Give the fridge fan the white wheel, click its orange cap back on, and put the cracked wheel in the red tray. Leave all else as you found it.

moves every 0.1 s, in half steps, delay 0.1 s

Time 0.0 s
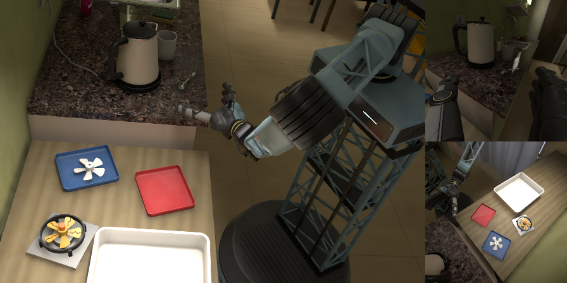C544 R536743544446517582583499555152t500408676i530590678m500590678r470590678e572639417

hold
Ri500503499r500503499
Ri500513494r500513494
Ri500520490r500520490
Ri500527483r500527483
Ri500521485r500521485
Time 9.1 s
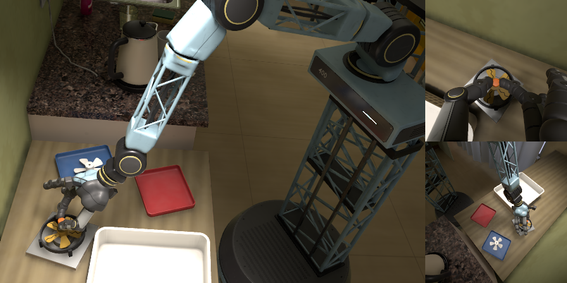C544 R443769431439576478461496592010t500482675i530607670m500515677r470607670e531614477

R524488509500496500500t500518492i500493504m500475488r500493504
R547476520500492500500t500512495i500494503m500482492r500494503
R569474534500486500500t500510497i500495502m500486495r500495502
R583482540500482500500t500507497i500497501m500489496r500497501
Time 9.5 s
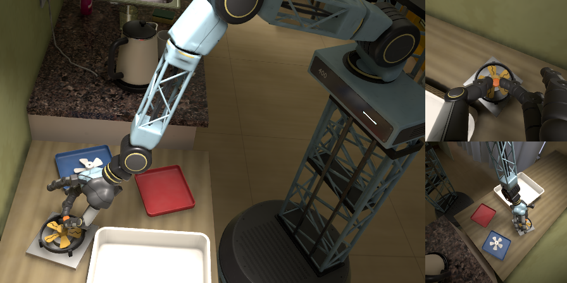C544 R448766433440576476459496591011t500482676i530599675m500516678r470599675e531610481

R590492541502478499500t500506498i500497501m500491497r500497501e493466570
R593500542502476499500t500505499i500500499m500493498r500500499e493476570
R593508542500474500500t500504498i500503498m500494498r500503498e491488570
R589516542500474500500t500504499i500507497m500495499r500507497e489502570
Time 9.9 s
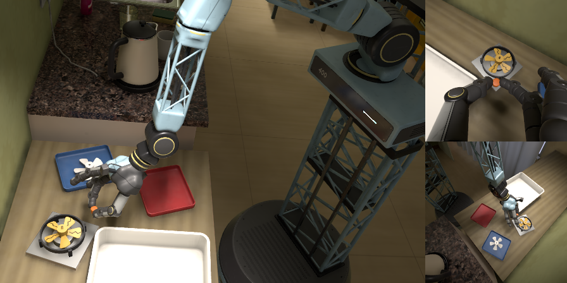C544 R466764441444576469446494584011t500482676i530594676m500516678r470594676e530602494

R574526536500478500500i500509496r500509496e486514560
R559536527500482500500t500504499i500509495m500496499r500509495e484524550
R542546518500484500500t500503499i500508495r500508495
R526556512500486500500i500507496r500507496
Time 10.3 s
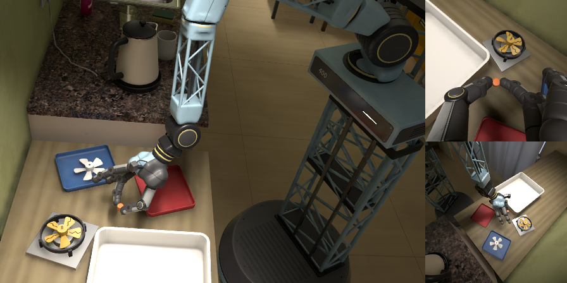C544 R482768448448576461434494575013t500481676i530604672m500517679r470604672e528604505

R512568506500488500500i500506497r500506497
R504576503502488499500i500504497r500504497
R501566502i500503498r500503498
R501548502500496500500
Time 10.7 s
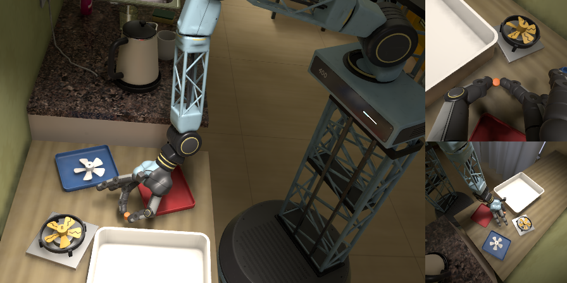C544 R486782450452576457427493568013t500481676i530612667m500517679r470612667e524617510

R500530500
R500520500t500502499m500497499
R500510500t500501500m500499500
Rt500499500i500499500m500500499r500499500
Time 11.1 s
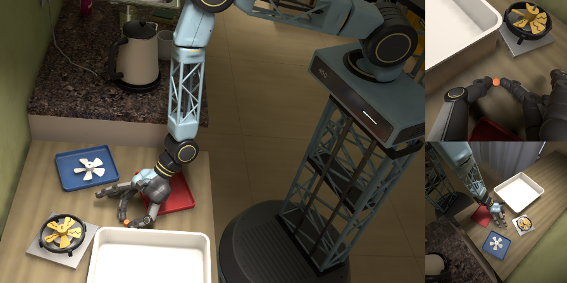C544 R486789450453576456426493567013t500481676i530614666m500518679r470614666e522625511

Rm500500499
Rt500498500m500500499
Rt500497500m500501500
Rt500495501m500503500
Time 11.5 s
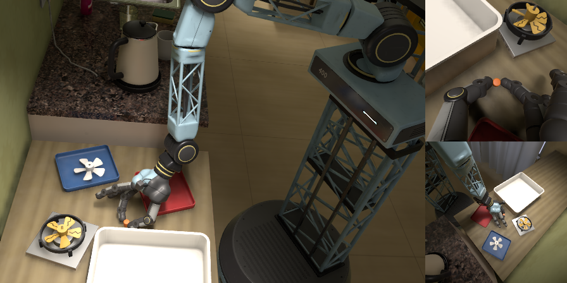C544 R485789450453576455426493567015t500481676i530613666m500519678r470613666e522625511

Rt500491501i500504498m500506500r500504498
Rt500489501i500507496m500505500r500507496
Rt500489501i500508494m500502500r500508494
Rt500490501i500506495r500506495
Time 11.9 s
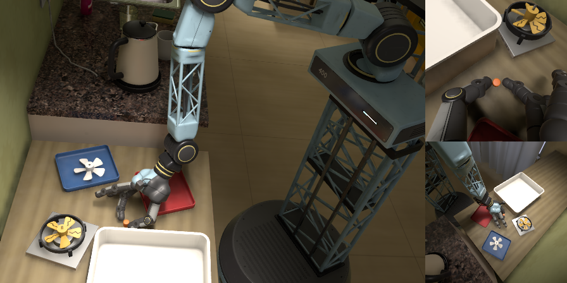C544 R485790450453576455426493567023t500478675i530617663m500524679r470617663e522625511

Rt500491502i500504496r500504496
hold
hold
R502474499500502500500t500488502i500505496m500504500r500505496
R502442499500504500500
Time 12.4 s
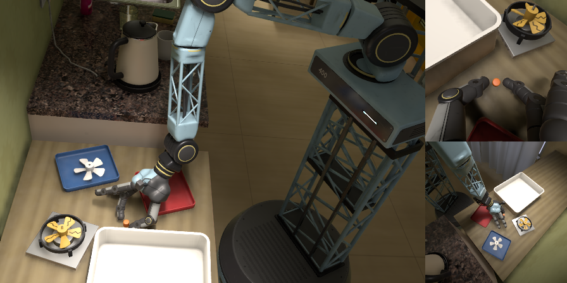C544 R485789450453576455426493567028t500473675i530620661m500525679r470620661e522625511

R501412497500512500500t500496500
R501406497498518501500t500503499e527406467
R487416491498520501500t500505499e527420463
R470436483499522503500
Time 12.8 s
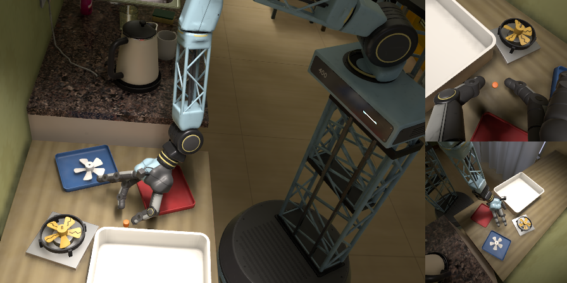C544 R486774450450576458431494572040t500465676i530625657m500528679r470625657e526610508

R445456473499526503500
R425470463496530502500
R412482455496532502500t500501500
R406490456497534504500
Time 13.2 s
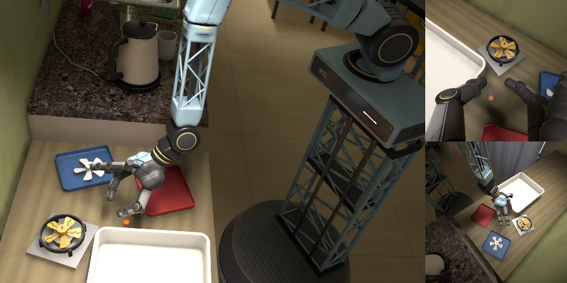C544 R475764445442575467445495584037t500468676i530625657m500528679r470625657e530602499

R403494453497534504500
R404498452497534504500
R411508458497528504500
R425520463499522503500
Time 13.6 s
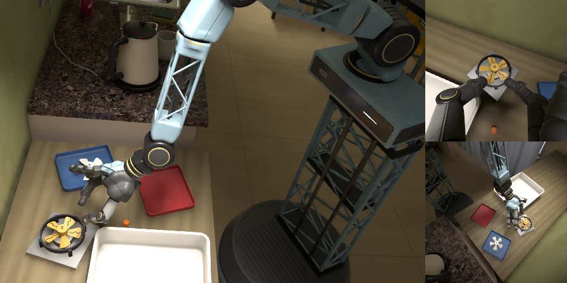C544 R455763436435573480467497594036t500469676i530625657m500528679r470625657e532606483

R449540476499516503500
R473548486501510502500
R490538498
R496514502501502502500
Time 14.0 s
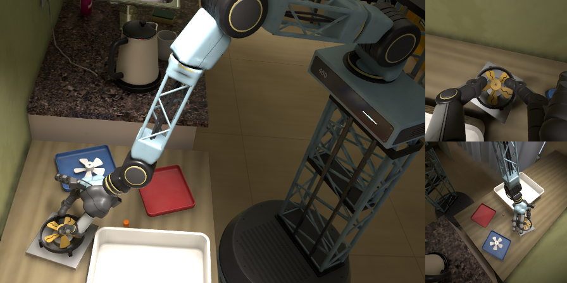C544 R444770430432572487478497598036t500469676i530625657m500528679r470625657e533616471

hold
hold
R502522499t500501500m500499499
R503540501
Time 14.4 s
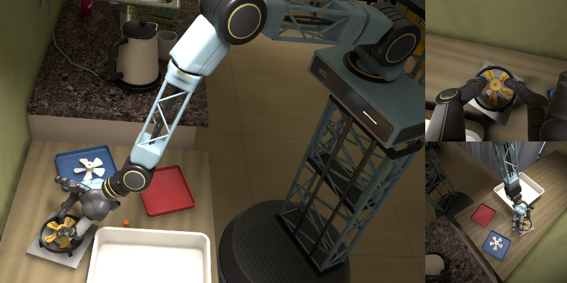C544 R443771430432572488479497598036t500469676i530625657m500528679r470625657e533618470

R503540501
R500524500e497520499
Re500510496
R500502500
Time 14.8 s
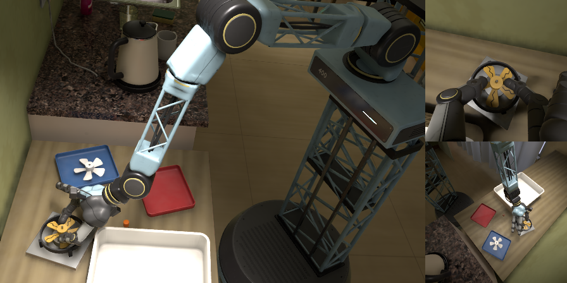C544 R444778431432572488479497598034t500470676i530625657m500527678r470625657e532625470

hold
Rt500501500m500499500
Rt500505500m500496500
hold
Rt500505500m500496500
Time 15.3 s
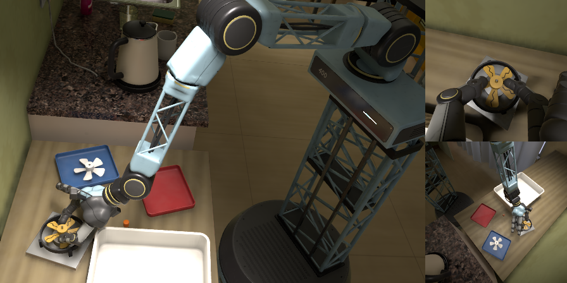C544 R444779431432572488479497598032t500471676i530625657m500527678r470625657e532625469

Rt500505500m500496500
Rt500505500m500496500
Rt500504499i500499501m500494498r500499501
Rt500513495i500496504m500480492r500496504
Rt500517493i500493506m500473488r500493506
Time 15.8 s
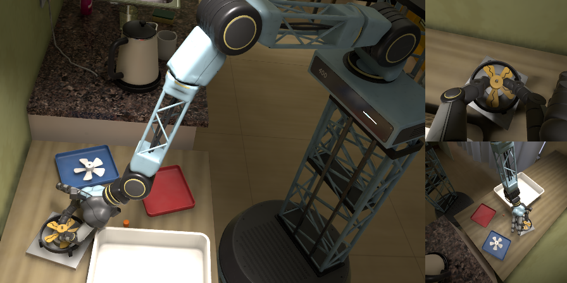C544 R444779430432572488479497598024t500476676i530625657m500523678r470625657e532625469

Rt500511495i500491508m500481493r500491508
Rt500509496i500490508m500484494r500490508
Ri500492506r500492506
Rt500510497
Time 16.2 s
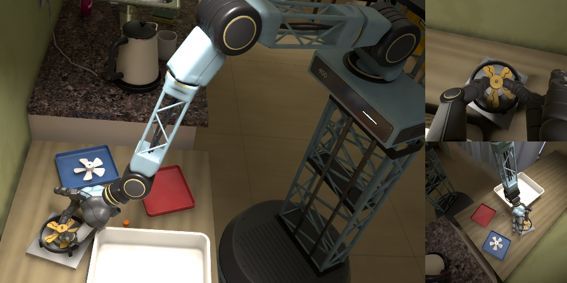C544 R444779431432572488479497598022t500476675i530613667m500522677r470613667e532625470

Ri500496502r500496502
hold
hold
R500494500i500494503r500494503
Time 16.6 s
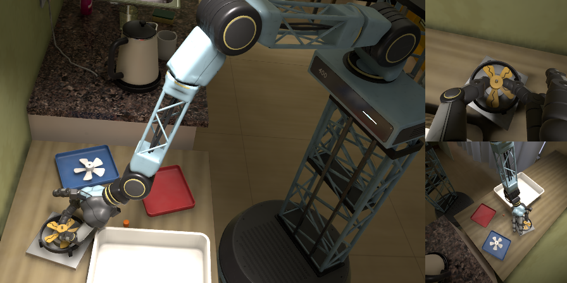C544 R444779431432572488479497598022t500476675i530607670m500522677r470607670e532625469

R500488500i500492504r500492504
R500476500t500511496i500492504m500482494r500492504
R500466500t500514495i500493503m500479492r500493503
R500462500t500517494i500494503m500475490r500494503
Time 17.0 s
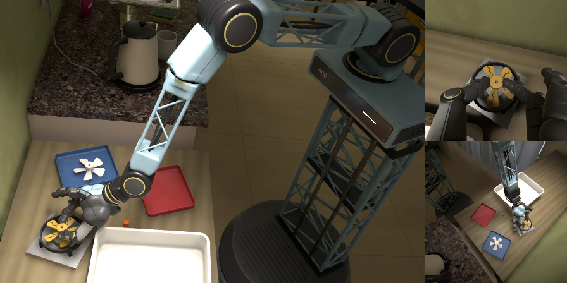C544 R444776431432572488479497598022t500476675i530600674m500522677r470600674e532623470

R500464500t500519492m500471487
R500460500t500521491m500468485
R501462502t500523489m500465482
R501474502t500523490
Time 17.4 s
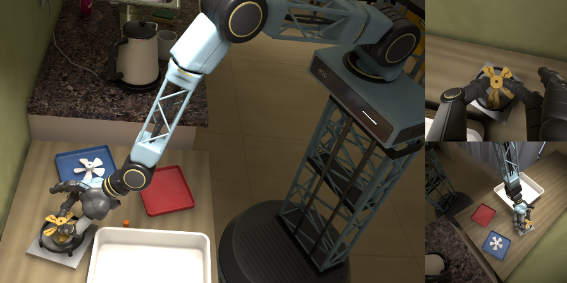C544 R443769430432572488479497598021t500477675i530595676m500522677r470595676e533617470

hold
R500506500m500464482
Rt500517493i500499500m500471487r500499500
R504500503t500512496i500495502m500479492r500495502
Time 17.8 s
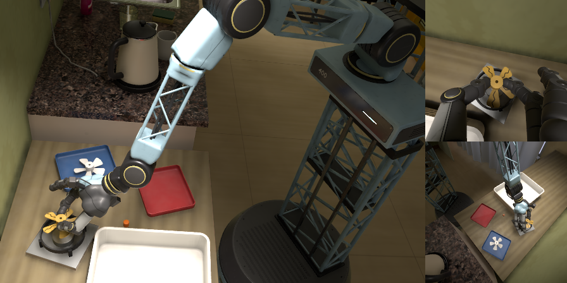C544 R443767431432572488479497598021t500478675i530595676m500522677r470594676e534614470

R522488518t500506498i500494502m500488496r500494502
R542480538500498500500t500503499i500497501m500493498r500497501
R563484559t500502499i500503499m500495498r500503499
R575496573500498500500i500507497r500507497e490466558
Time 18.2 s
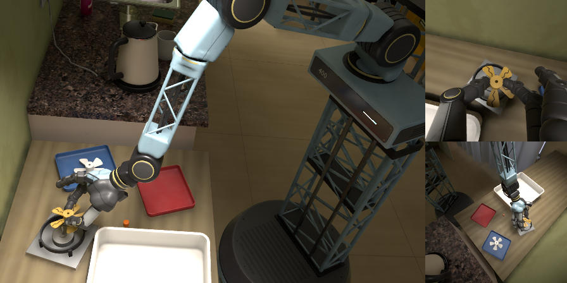C544 R449764436431572487479497598023t500476675i530589678m500522678r470589678e534610474

R583506576499496498500i500508496r500508496e488474563
R584506575499494498500i500507497r500507497e488478563
R585506577i500506497m500495499r500506497
R583506576500496500500i500505498r500505498
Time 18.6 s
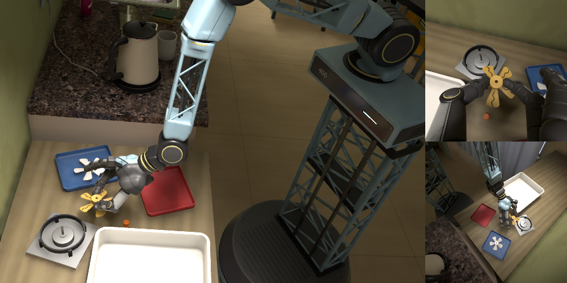C544 R466765451432572485476497597024t500476675i530599674m500523677r470599674e532604486

R583508576500494500500
R581506577500494500500t500502500i500503498m500496499r500503498
R582506579500494500500i500503498r500503498
R583506576i500504498r500504498
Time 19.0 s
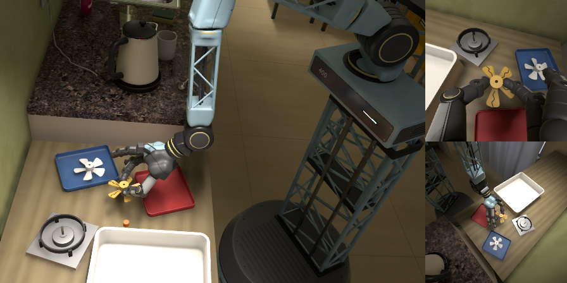C544 R483766467432572483472497596024t500475675i530603672m500523678r470603672e529602498

R584508575499496498500i500504498r500504498e492510553
R582512574499496498500t500503499e491516551
R575524570500496500500i500502499r500502499e486534549
R567536561500496500500i500502499r500502499e483550543
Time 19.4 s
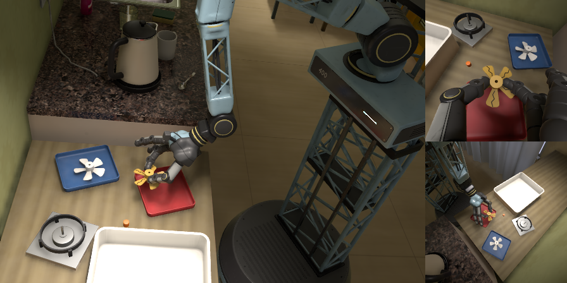C544 R501768482433572481469497595024t500475676i530607670m500523678r470607670e528604510

R547550542
R525556526500498500500i500501499r500501499
R511538510
R502514504i500501499r500501499
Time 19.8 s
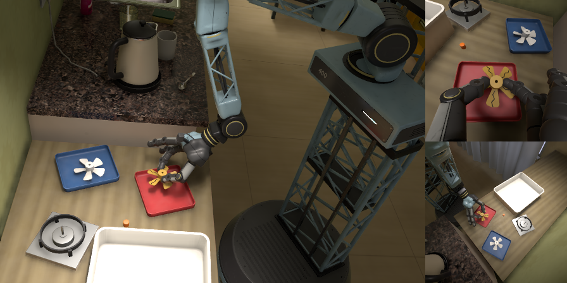C544 R509778490434572479467497594024t500475676i530609669m500523678r470609669e524616516

R500500500
hold
R500504500
R501518502
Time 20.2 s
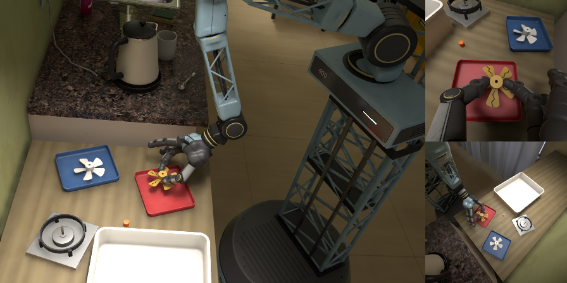C544 R509779490434572479467497594024t500475676i530610668m500523678r470610668e523618517

R503534501
R503538501
R500530500t500502500m500497499
R503520501t500501500m500499500
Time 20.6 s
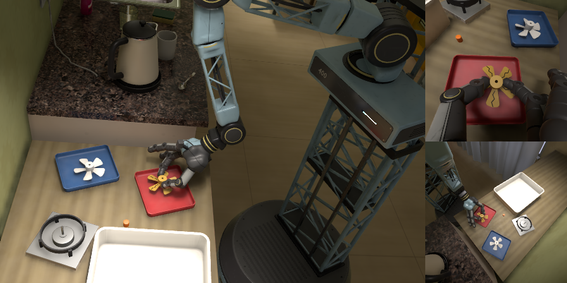C544 R509785491434572479467497594024t500475676i530610668m500523678r470610668e522624517

R500512500t500499500m500501500
R500506500
Rt500499500m500501500
hold
Rt500498500m500502500
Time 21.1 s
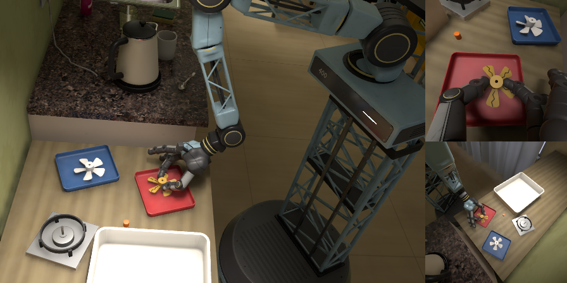C544 R510787491434572479467497595026t500474676i530610668m500524678r470610668e522627517

Rt500495500m500505500
Rt500495500m500506501
R500502500t500495500m500506501
Rm500505501
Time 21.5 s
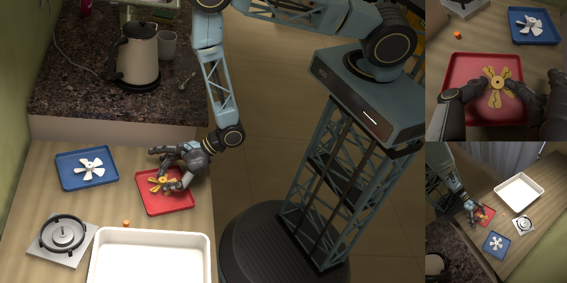C544 R510787491434572479467497595034t500470676i530610668m500527678r470610668e522627517

hold
Rt500499500
hold
Rt500501500i500514490m500498500r500514490
Rt500502499i500509494m500496499r500509494
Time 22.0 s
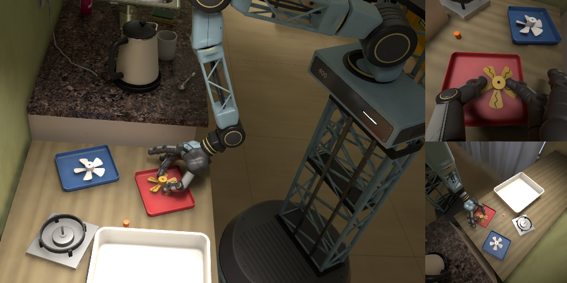C544 R510787491434572479467497595037t500469676i530610668m500529678r470610668e522627517

R500496500i500502499r500502499
R500474500t500503500i500497502r500497502
R496450500i500497502m500498500r500497502
R484442503500496500500t500499501i500508493m500503501r500508493e513430498
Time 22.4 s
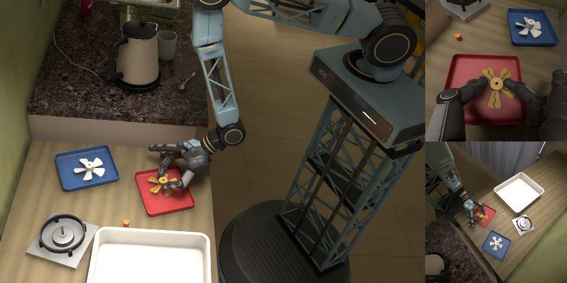C544 R510784491434572479467497595031t500471675i530616664m500525677r470616664e522625517

R465448506501490497500e516426506
R441460510503482496500
R420472514505474496500
R408486517504470494500t500499500
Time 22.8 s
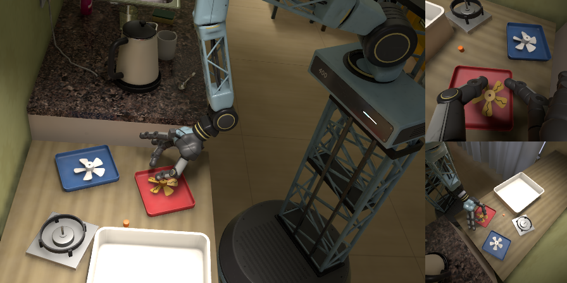C544 R501774492437573475459496591035t500470676i530624657m500528678r470624657e525611519

R407494518506468493500
R411496518506468493500
R416496515506468493500
R421498515504468494500e507506572
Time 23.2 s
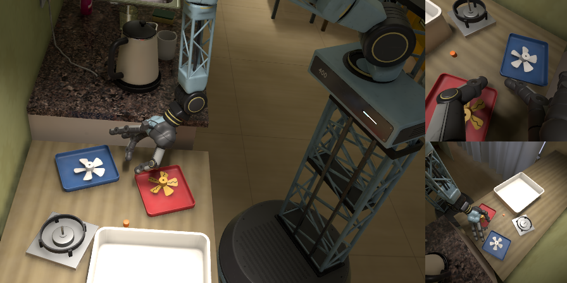C544 R482773495447577464439495579036t500470676i530624657m500528678r470624657e527605529

R425500514505470496500e507514576
R439500511503478496500e507518572
R458498509503486496500e507520561
R471498505501488497500e507518552
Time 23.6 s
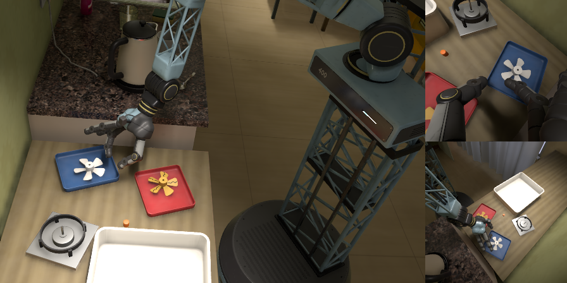C544 R468773497457580457425496566036t500469676i530624657m500528678r470624657e529607543

R475498503502490499500e507522552
R473500504502490499500e509526556
R473500504499490498500e508528549
R469500506500490500500
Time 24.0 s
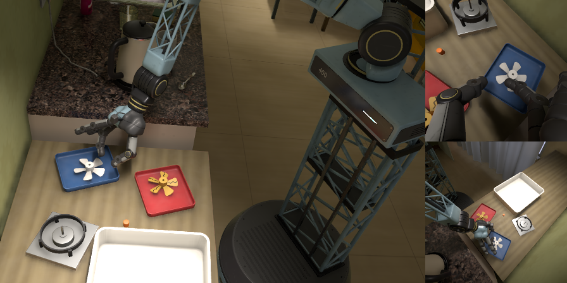C544 R462773498462581455420496560036t500469676i530624657m500528678r470624657e530611554

R467502505502492499500
R464506504502490499500
R462508505501488497500
R461506505501488497500
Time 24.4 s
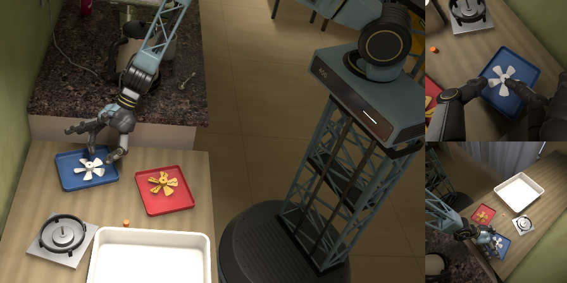C544 R456774499466581453416496554036t500469676i530624657m500528678r470624657e530615554

R461508505504490498500
R463522506504490498500
R467534505502492499500
R479528501e490536489
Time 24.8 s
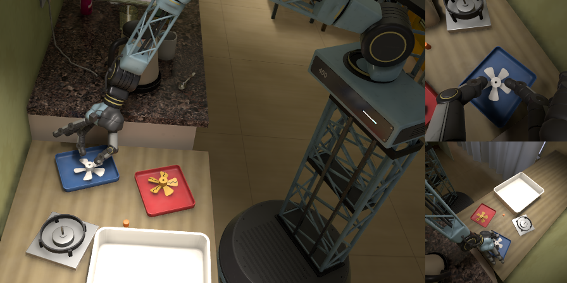C544 R448777500471583452412497547036t500469676i530624657m500528678r470624657e525618540

R492510502501498502500e496516502
Re502498504
hold
hold
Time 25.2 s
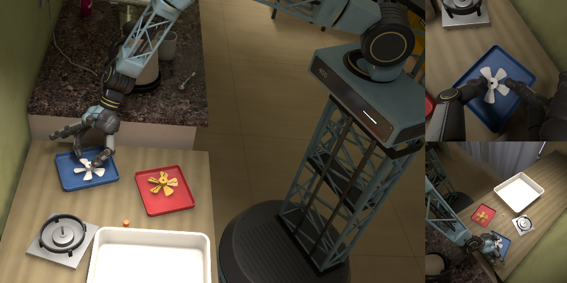C544 R446780501472583451411497546036t500469676i530624657m500528678r470624657e524622538

hold
R506512499t500502500m500498500
R512522497t500503499i500495504m500496499r500495504
R512528497t500501500i500501500m500499500r500501500
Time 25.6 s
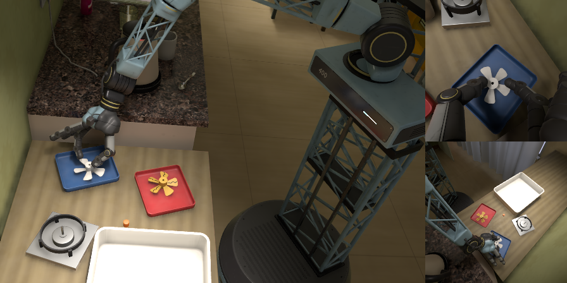C544 R447781500472583452411496546034t500470676i530624657m500528678r470624657e524623538

R506524499e498520510
R504520498e498518505
R502516499e498516505
R500508500e500508504
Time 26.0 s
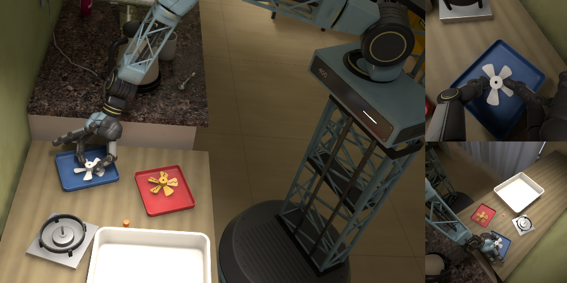C544 R448786500472583451411497546033t500471676i530624657m500527678r470624657e523627539

Re501500502
hold
Rt500501500m500499500
Rt500505500m500496500
R500500500
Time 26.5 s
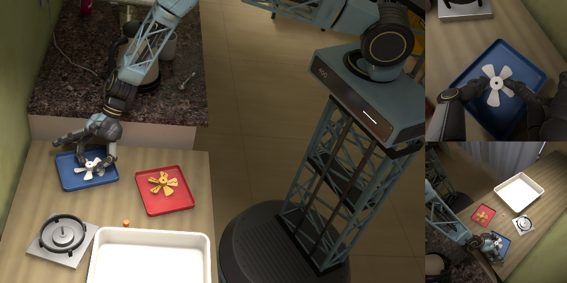C544 R448787500472583452411497546033t500471676i530625657m500527678r470625657e523628540

Rt500505500m500496500
Rt500505500m500496500
Rt500501500m500498500
Rt500502499i500495504m500496499r500495504
Ri500493506r500493506
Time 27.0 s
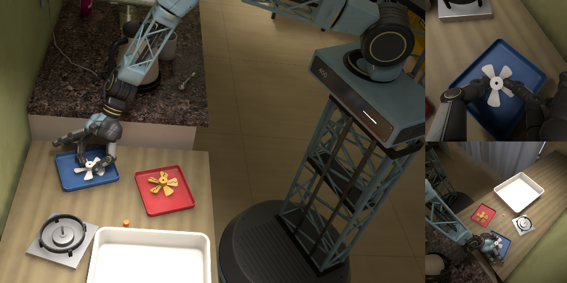C544 R448787500472583452411496546025t500475676i530624657m500523678r470624657e523628540

Rt500504499i500493506m500494498r500493506
Ri500494505r500494505
Ri500493505r500493505
R500498500t500504499m500493498
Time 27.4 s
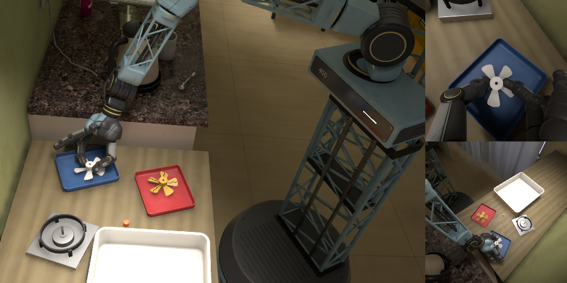C544 R448787500472583452411497546024t500476676i530616664m500523678r470616664e523628540

R500486500t500508497i500494504m500488496r500494504
R500468500t500512496i500492505m500482494r500492505
R499444498500502500500i500492505r500492505e508450498
R502430495499504498500i500492505r500492505e513434494
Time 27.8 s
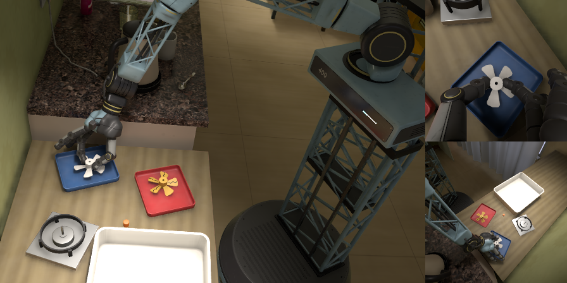C544 R448782500471583452411496546022t500476676i530608669m500522678r470608669e524625539

R500426482500508500500i500492505r500492505e513432490
R500436467500510500500i500493504r500493504e512440483
R497450442500512500500t500514495m500479492e508456474
R494462423499514498500t500511496m500483494e506466471
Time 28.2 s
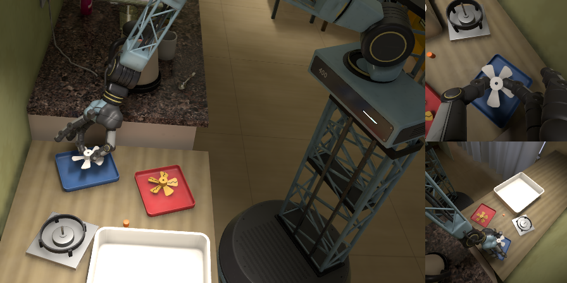C544 R448768495468583453415496552022t500477676i530599675m500522678r470599675e526612538

R494474403499518498500t500514495i500498501m500479492r500498501e501482471
R494482399500520500500t500516494m500475490e499496485
R495492418500516500500t500519492m500471487e498510505
R496496444500512500500t500518493i500498500m500473488r500498500e497512508
